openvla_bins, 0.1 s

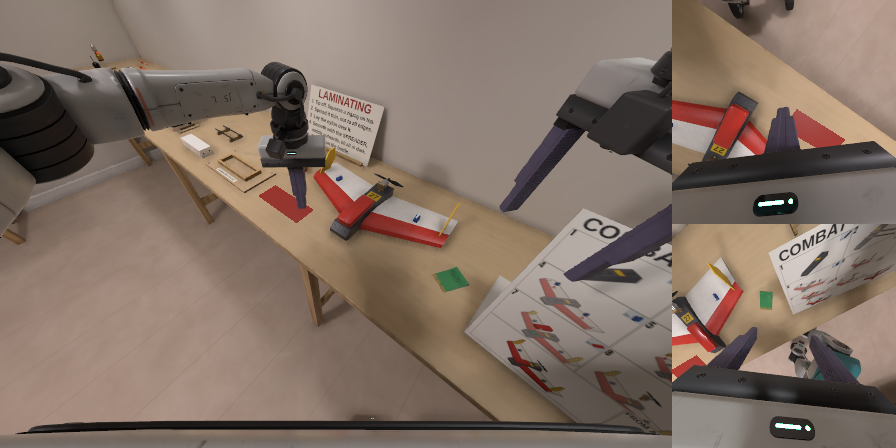R 259 11 279, 0 66 75, 20 74 -65, 98. L -86 -55 564, 0 66 75, -100 1 -1, 0. Base. Head 0 49. Camera 505, 0 -66 -75

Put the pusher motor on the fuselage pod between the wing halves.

128 128 128 128 128 128 196 128 128 128 128 128 128 1 131 128 115 128 128
